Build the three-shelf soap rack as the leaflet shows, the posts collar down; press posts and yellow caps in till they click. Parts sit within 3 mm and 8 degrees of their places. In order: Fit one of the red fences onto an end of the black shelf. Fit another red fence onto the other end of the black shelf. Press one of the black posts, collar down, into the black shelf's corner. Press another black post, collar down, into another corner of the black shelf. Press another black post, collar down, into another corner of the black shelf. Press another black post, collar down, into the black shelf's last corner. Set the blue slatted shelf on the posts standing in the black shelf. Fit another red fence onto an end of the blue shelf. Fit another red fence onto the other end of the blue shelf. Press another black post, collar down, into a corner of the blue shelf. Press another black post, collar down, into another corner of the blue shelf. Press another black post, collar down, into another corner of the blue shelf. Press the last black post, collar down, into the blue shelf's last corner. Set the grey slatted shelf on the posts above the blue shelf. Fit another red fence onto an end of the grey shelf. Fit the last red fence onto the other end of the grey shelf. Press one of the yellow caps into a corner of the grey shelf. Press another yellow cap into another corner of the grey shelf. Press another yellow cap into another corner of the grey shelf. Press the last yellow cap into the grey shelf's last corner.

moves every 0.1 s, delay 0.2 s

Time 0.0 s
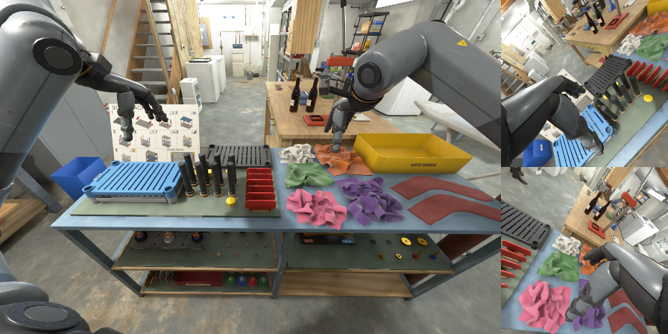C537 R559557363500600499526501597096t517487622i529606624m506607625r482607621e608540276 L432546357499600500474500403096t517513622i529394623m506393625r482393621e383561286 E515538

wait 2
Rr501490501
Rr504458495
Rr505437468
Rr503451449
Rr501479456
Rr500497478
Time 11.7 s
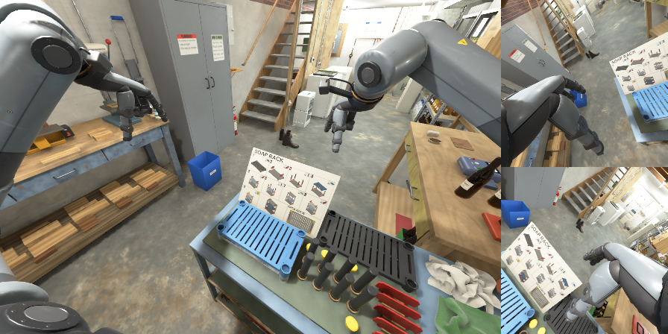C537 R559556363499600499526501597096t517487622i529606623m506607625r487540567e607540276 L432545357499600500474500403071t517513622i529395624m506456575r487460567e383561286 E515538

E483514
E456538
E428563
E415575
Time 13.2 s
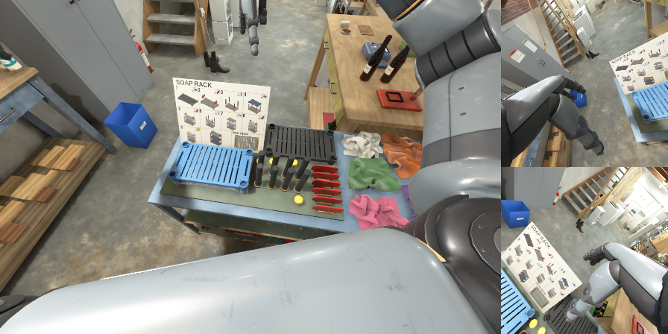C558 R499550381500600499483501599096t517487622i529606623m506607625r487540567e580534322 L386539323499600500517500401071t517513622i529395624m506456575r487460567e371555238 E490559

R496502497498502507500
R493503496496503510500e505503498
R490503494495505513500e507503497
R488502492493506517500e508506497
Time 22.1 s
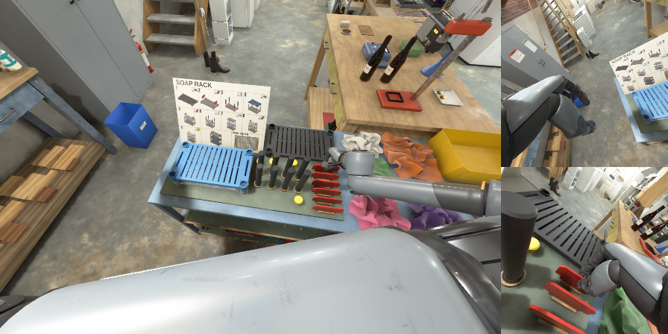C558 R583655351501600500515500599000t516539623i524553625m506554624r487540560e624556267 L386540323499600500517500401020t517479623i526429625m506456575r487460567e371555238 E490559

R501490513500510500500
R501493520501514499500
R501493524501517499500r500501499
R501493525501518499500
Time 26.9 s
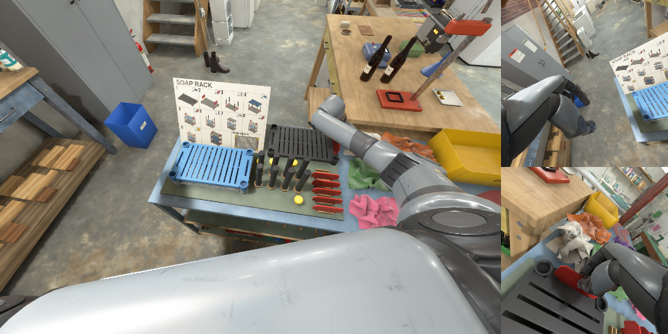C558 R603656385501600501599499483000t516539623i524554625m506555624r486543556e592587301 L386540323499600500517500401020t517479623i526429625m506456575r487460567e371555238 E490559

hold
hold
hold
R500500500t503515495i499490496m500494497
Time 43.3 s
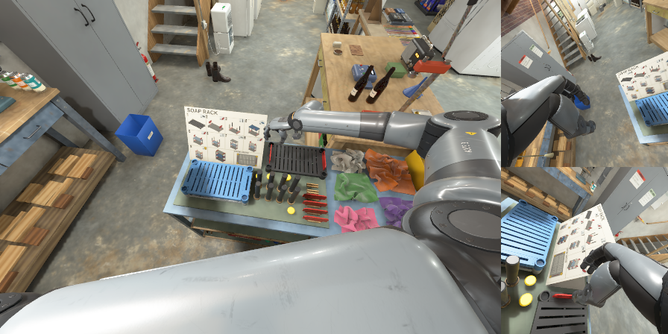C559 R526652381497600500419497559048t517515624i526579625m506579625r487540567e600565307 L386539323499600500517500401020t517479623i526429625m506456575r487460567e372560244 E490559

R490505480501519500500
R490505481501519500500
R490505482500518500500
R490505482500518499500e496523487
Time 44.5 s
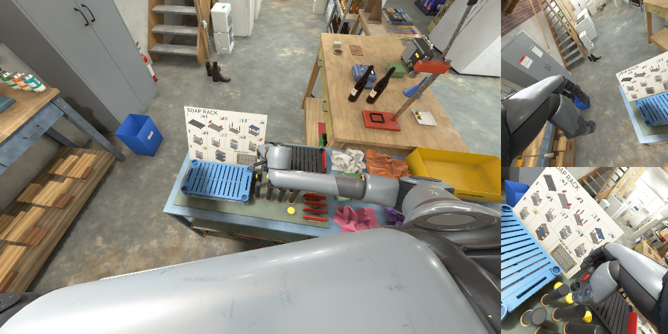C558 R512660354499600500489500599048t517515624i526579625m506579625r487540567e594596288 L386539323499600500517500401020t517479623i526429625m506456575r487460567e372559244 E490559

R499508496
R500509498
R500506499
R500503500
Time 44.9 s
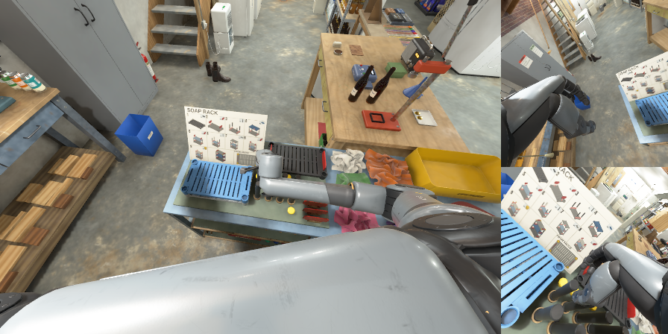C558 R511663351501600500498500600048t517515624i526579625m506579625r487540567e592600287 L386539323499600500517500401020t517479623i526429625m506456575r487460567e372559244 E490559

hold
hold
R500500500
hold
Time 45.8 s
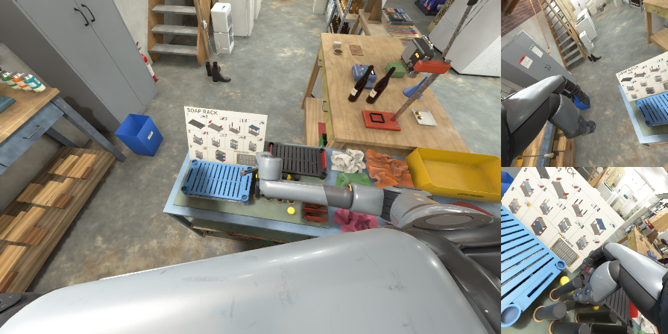C558 R510666350501600500498500600037t517521624i526574625m506575625r487540567e591601287 L386539323499600500517500401020t517479623i526429625m506456575r487460567e372560244 E490559

R500513500500500500500t500504500i499493500m500495500
R500509499t500505500i499493500m500495500
R501505500t500505500i499493500m500495500
R500502500t500505500i499492499m500495500
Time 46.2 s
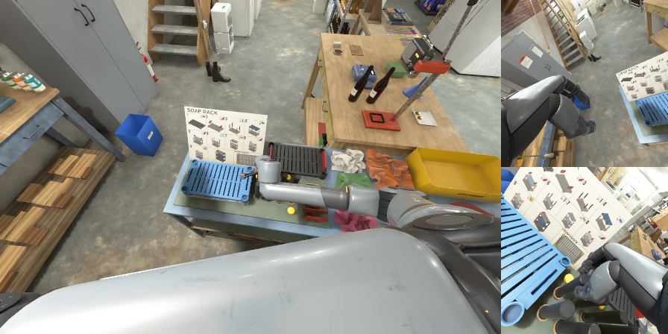C559 R510673350500600499497501600024t517526624i525565625m506568625r487540567e589602286 L386539323499600500517500401020t517479623i526429625m506456575r487460567e372560244 E490559

Rt500500499i500496499m500495500
Rt501512497i499493498m500495498r500500499
Rt503526491i499488495m500491495r500500497
Rt505538484i499482493m500486493
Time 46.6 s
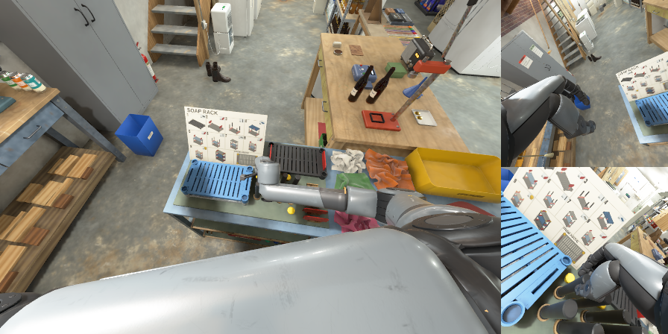C558 R510673350500600499497501600018t517527624i525559625m506563625r487540567e589602286 L386539323499600500517500401020t517479623i526429625m506456575r487460567e372560244 E490559

R500497500t505535485m500485493r500500497
R500491500t505534485i499482493m500483493r500500497
R502483502m500483492r500500497
R504473506r500500497
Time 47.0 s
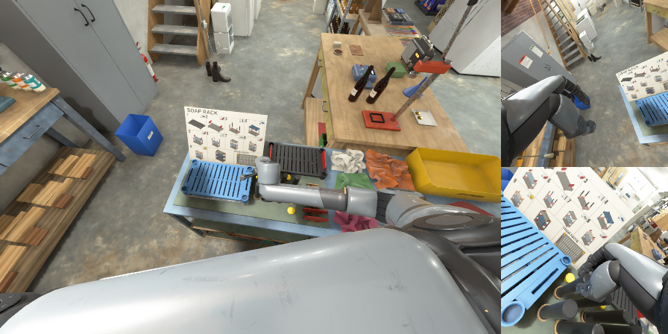C559 R510672350500600499497501600014t516531623i525559625m506564624r487540563e590602286 L386539323499600500517500401020t517479623i526429625m506456575r487460567e372560244 E490559

R506469515
R512472529r500501497e507484515
R517478540e505482518
R519480547e503482518
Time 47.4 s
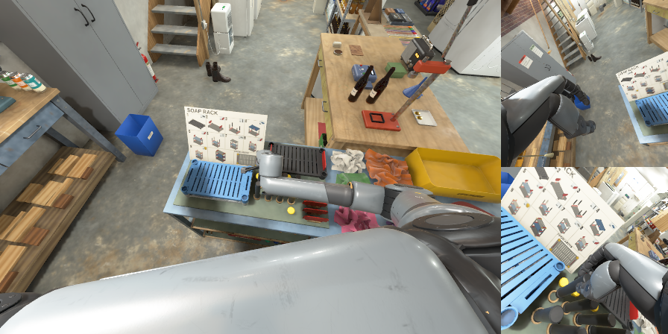C558 R512661355500600499497501600014t516531623i525559625m506564624r487540560e593597290 L386539323499600500517500401020t517479623i526429625m506456575r487460567e372560244 E490559

R519480549r500501499e500483518
R519481550e497485518
R518483550e493486519
R516485550e490487520
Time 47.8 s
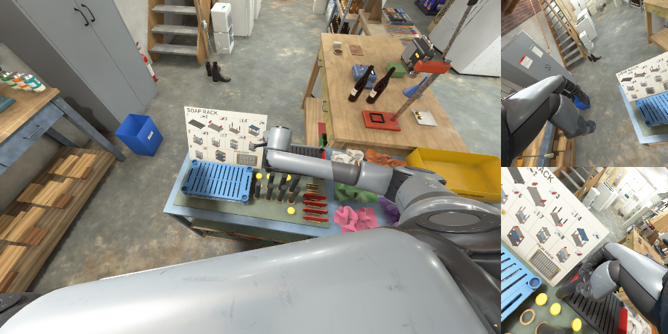C559 R520652376500600499497501600014t516531623i525559625m506564624r487542557e593589298 L386539323499600500517500401020t517479623i526429625m506456575r487460567e372560244 E490559

R515488551e485489521
R513491551501500499500e480490521
R511498549e475492520
R508509540e473498517
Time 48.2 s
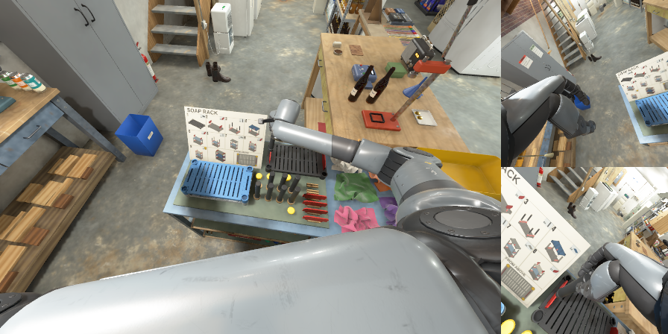C558 R527646398500600499497501600014t516531623i525559625m506564624r487542557e586584308 L386539323499600500517500401020t517479623i526429625m506456575r487460567e372559244 E490559

R505521529e473503512
R502532517
R501532508
R501523501
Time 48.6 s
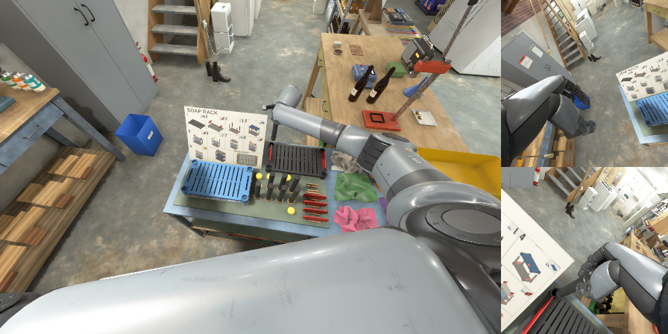C559 R531651415500600499497501600014t516531623i525559625m506564624r487542557e574584313 L386539323499600500517500401020t517479623i526429625m506456575r487460567e372559244 E490559

R500513499
R500507499
R500504499
hold
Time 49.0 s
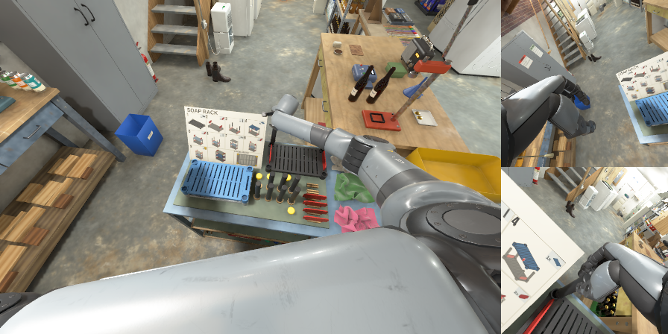C559 R531660416500600500497500600014t516531623i525559625m506564624r487542557e570587313 L386539323499600500517500401020t517479623i526429625m506456575r487460567e372559244 E490559

hold
hold
R498503500
R497506500
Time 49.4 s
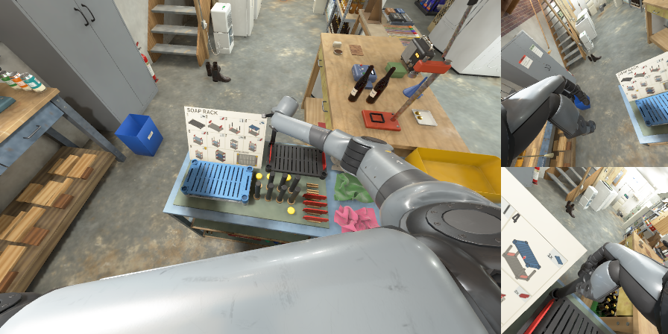C559 R531661416500600500497500600014t516531623i525559625m506564624r487542557e570587313 L386539323499600500517500401020t517479623i526429625m506456575r487460567e372559244 E490559

R497508500501500500500
R497509500
R499510500
R500510500
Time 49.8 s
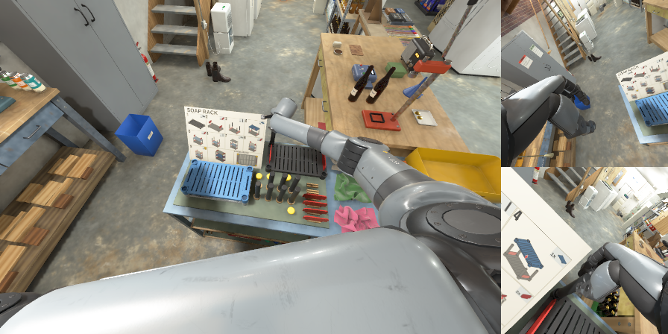C559 R530664416500600501497499600014t516531623i525559625m506564624r487542557e567588313 L386539323499600500517500401020t517479623i526429625m506456575r487460567e372559244 E490559

R499512499
R500514499
R501516499
R501518498
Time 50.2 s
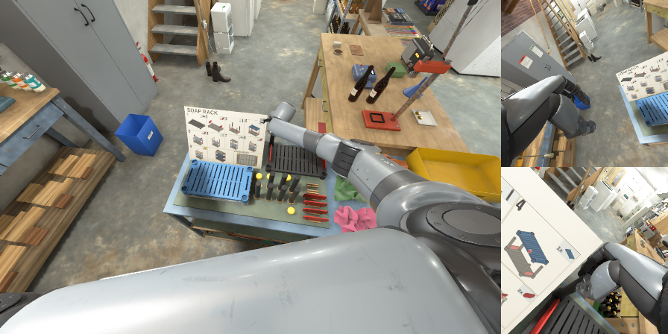C558 R529667417500600501497499600014t516531623i525559625m506564624r487542557e563589313 L386539323499600500517500401020t517479623i526429625m506456575r487460567e372559244 E490559

R501518499
R501517499
R501513499
R500507500 L500502506
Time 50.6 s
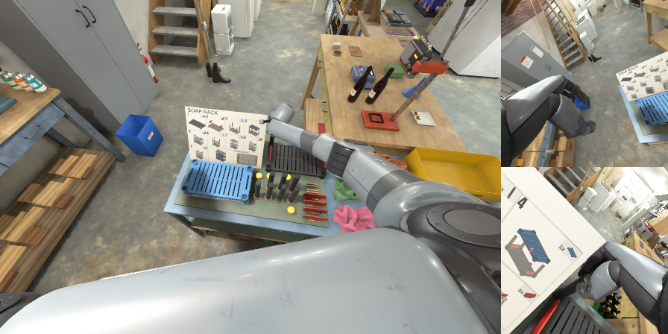C558 R529668418500600502497498600013t516532623i525558625m506564624r487542557e561590315 L386539323499600500517500401020t517479623i526429625m506456575r487460567e372560246 E490559

R500503500 L500501505
R500500500
R500498500
R500497500
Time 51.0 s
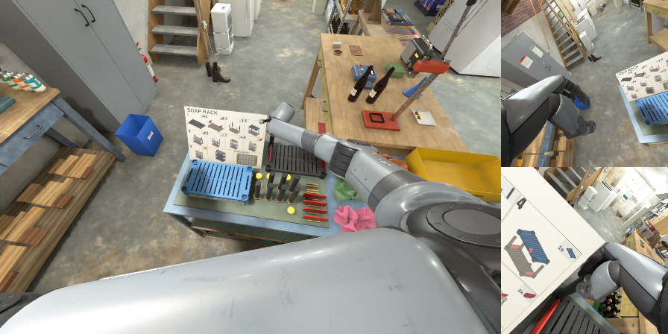C558 R529668416501600501498499600014t516531623i525558625m506564624r487542557e563589313 L386539323499600500517500401020t517479623i526429625m506456575r487460567e372560244 E490559

R500497499
hold
hold
hold
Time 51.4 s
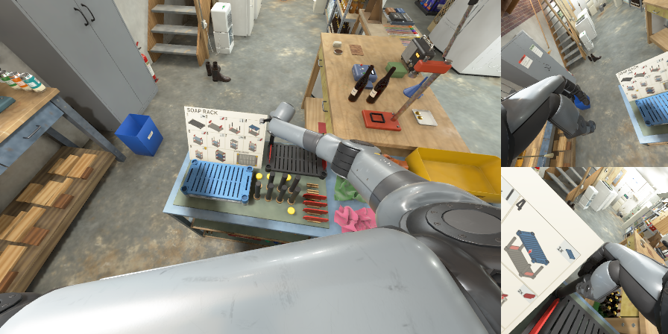C559 R529667416500600501497499600014t516531623i525559625m506564624r487542557e564589312 L386539323499600500517500401020t517479623i526429625m506456575r487460567e372559243 E490559

hold
hold
hold
R500502500t502519493i499489496m500490496
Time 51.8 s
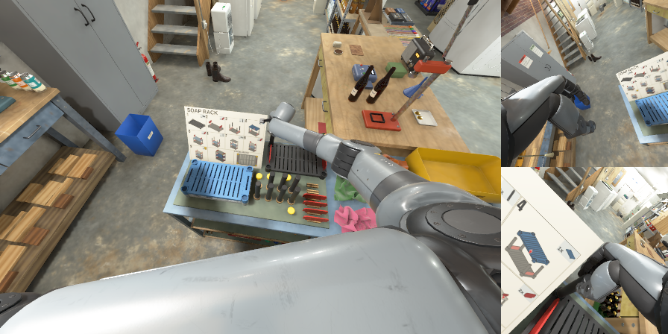C559 R529667416500600501497499600014t516531623i525559625m506564624r487542557e564589313 L386539323499600500517500401020t517479623i526429625m506456575r487460567e372560244 E490559

R500504500t500502500i500499500m500499500
R500503499t500499500i500501500m500501500
R501504499t500499500i500502500m500502500
R501503499t500499500i500502500m500502500
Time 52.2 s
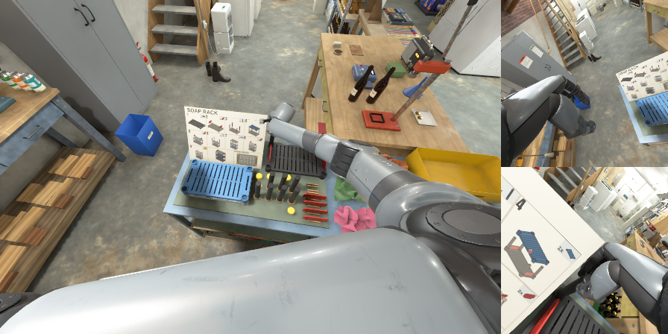C558 R529668416500600501497499600017t516529623i525560625m506566625r487542557e563589313 L386539323499600500517500401020t517479623i526429625m506456575r487460567e372560244 E490559

R501500500t500498500i500502500m500502500
R501495500t501493500i501511499m500507500r500499503
R500488499t501488500i502518499m500512500r500499505
R500479498t501488500m500512500r500499505e516492501
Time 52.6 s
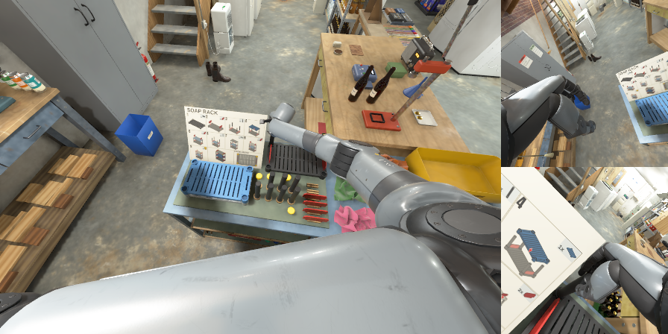C559 R529667416500600501497499600029t516525623i525568625m506572625r487541559e564589313 L386539323499600500517500401020t517479623i526429625m506456575r487460567e372560243 E490559

R501472496t500492500i501508500m500506500r500499505e522490501
R501475487m500501500r500499505e528493495
R502482476499499500500m500499500
R501487465
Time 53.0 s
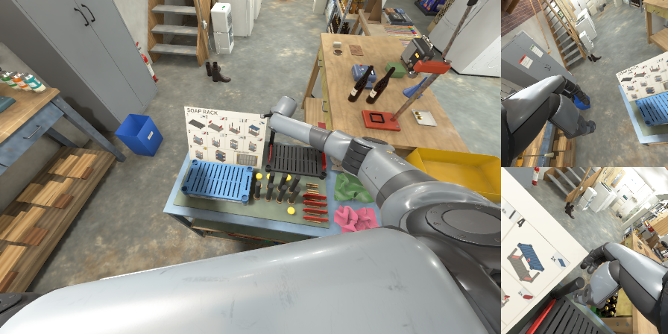C559 R530657413501600501497499600049t517515623i527580625m506580625r487540565e574587312 L386539323499600500517500401020t517479623i526429625m506456575r487460567e372560244 E490559

R501491455499498500500i500499500m500499500
R500494450499498501500
R498497449499498501500
R497501449499498500500e527500477
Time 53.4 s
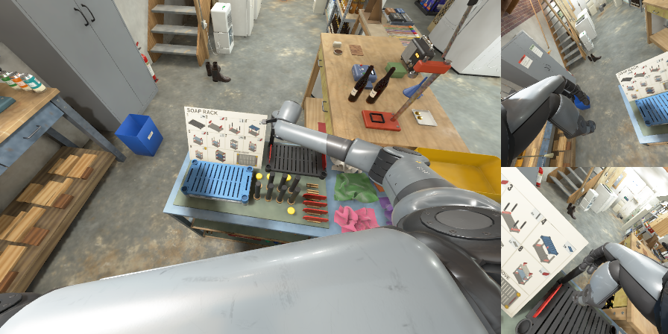C559 R530653395500600501495499600049t517514623i526579625m506579625r487540567e589587302 L386540323499600500517500401020t517479623i526429625m506456575r487460567e372560244 E490559

R496504449499497500500
R495507450 L500500501
R494510450499498500500
R493512451499498500500
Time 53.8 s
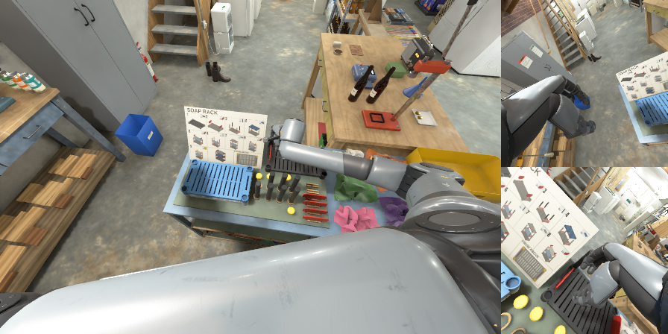C559 R528654373500600500492500600048t517514623i526579625m506579625r487540567e600588292 L386539323499600500517500401020t517479623i526429625m506456575r487460567e372559244 E490559

R493514453499498500500e509505480
R494515460e506504484
R495516470499499500500
R496514484
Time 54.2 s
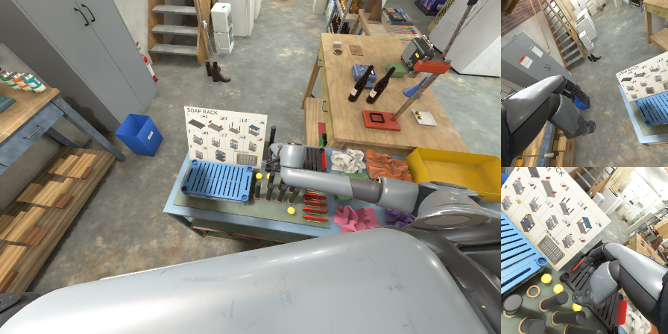C558 R525661351501600500489500599048t517514623i526579625m506579625r487540567e604591283 L386539323499600500517500401020t517479623i526429625m506456575r487460567e372560244 E490559

R498510494
R500506499
R500504500
R500502500
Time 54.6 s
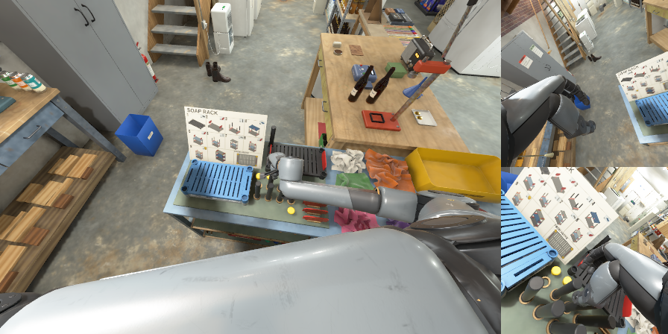C559 R524665348500600499488501599048t517514623i526579625m506579625r487540567e603593280 L386539323499600500517500401020t517479623i526429625m506456575r487460567e372560244 E490559

hold
hold
hold
R501504499t500503500i500497500m500497500
R501509499t500505500i500495500m500495500
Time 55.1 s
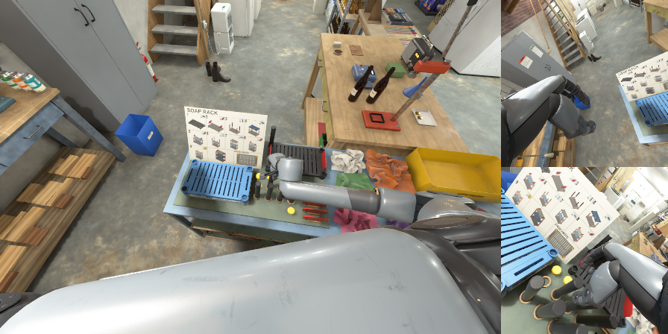C558 R524665348500600499488501599048t517514623i526579625m506579625r487540567e603593280 L386539323499600500517500401020t517479623i526429625m506456575r487460567e372560244 E490559

R500513499m500495500
R500514500t500504500i500495500m500495500
R500512500t500504500i500495500m500495500
R500510500i500495500m500495500
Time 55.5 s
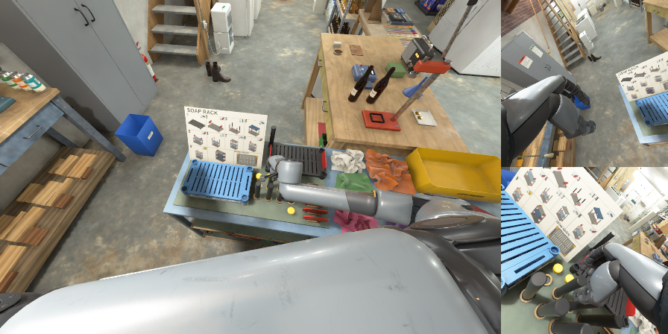C558 R525671348501600499489501599037t517520623i526573625m506572625r487540567e602595279 L386539323499600500517500401020t517479623i526429625m506456575r487460567e372560244 E490559

R500506500t500504500i500495500m500495500
R501503500t500504500i500495500m500495500
Rt500504500i500495500m500495500
Rt500504500i500495500m500495500
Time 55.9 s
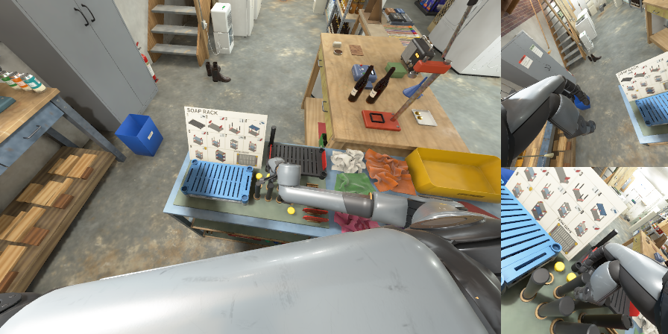C559 R525673348500600499488501599026t517524623i525566625m506566625r487540567e601597279 L386539323499600500517500401020t517479623i526429625m506456575r487460567e372560244 E490559

Rt500504500i500495500m500494500
Rt500504500i500495500m500494500
R500499500t500505499i500497499m500497499
R500495500t502520494i499492497m500492496r500500498
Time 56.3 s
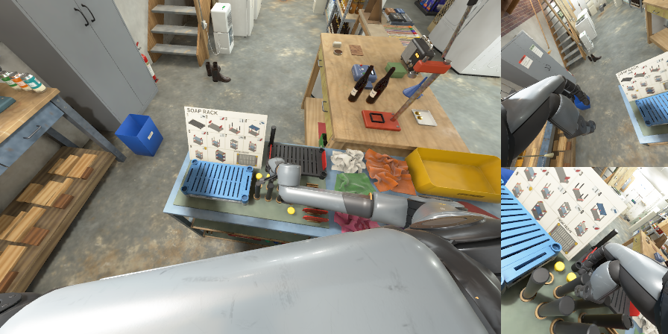C558 R525673348500600499488501599019t517526624i525562625m506561625r487540567e601597279 L386539323499600500517500401020t517479623i526429625m506456575r487460567e372560244 E490559

R500489500t504532487i499486494m500487492r500500497
R502480502t504535485i499484493m500484491r500500497
R505474506i499482493m500483491r500500497e510486506
R513477516500501500500m500482491r500500497e510483509
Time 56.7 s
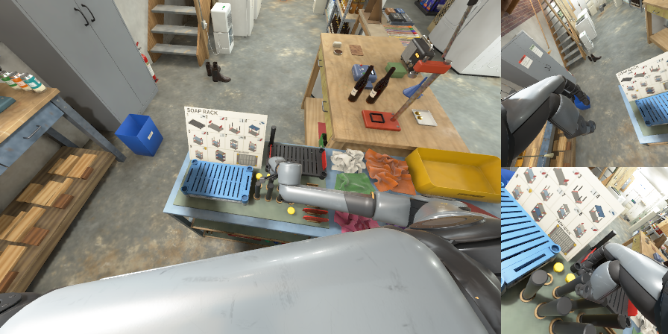C559 R525668348500600499488501599015t517529623i525561624m506561624r487540564e602595279 L386539323499600500517500401020t517479623i526429625m506456575r487460567e372560244 E490559

R520485527500502500500t504533486r500500497
R526491535500502500500r500500497
R530493540500502500500
R531494541500503500500r500501498
